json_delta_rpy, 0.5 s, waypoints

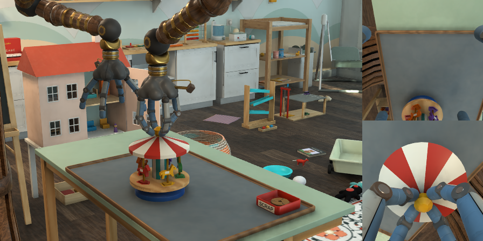R 459 -4 221, 0 0 -100, -100 0 0, 26, tips 0 -22 176, 24 0 177, 0 23 177, -22 0 176. L 405 308 235, 0 0 -100, 57 82 0, 195, tips 0 117 175, 117 0 175, 0 -117 175, -117 0 175. Camera -140 -1477 679, 40 88 -26, 91 -42 -1

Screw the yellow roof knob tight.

{"right": {"position": {"x": -0.6, "y": -0.2, "z": 0.2}, "rotation": {"roll": -0.2, "pitch": 0.1, "yaw": -39.5}, "grip": 0.05, "thumb": {"thumb_x": 0.0, "thumb_y": 8.5, "thumb_z": -4.2}, "index": {"index_x": -16.6, "index_y": 0.8, "index_z": -8.6}, "middle": {"middle_x": 0.4, "middle_y": -15.1, "middle_z": -7.9}, "ring": {"ring_x": 13.0, "ring_y": -0.2, "ring_z": -6.8}}, "left": {"position": {"x": 0.0, "y": 0.3, "z": -0.2}, "thumb": {"thumb_x": 0.0, "thumb_y": 0.2, "thumb_z": 0.4}, "index": {"index_x": 0.3, "index_y": 0.0, "index_z": -0.1}, "middle": {"middle_x": 0.0, "middle_y": -0.3, "middle_z": -0.1}, "ring": {"ring_x": -0.4, "ring_y": 0.0, "ring_z": -0.2}}}
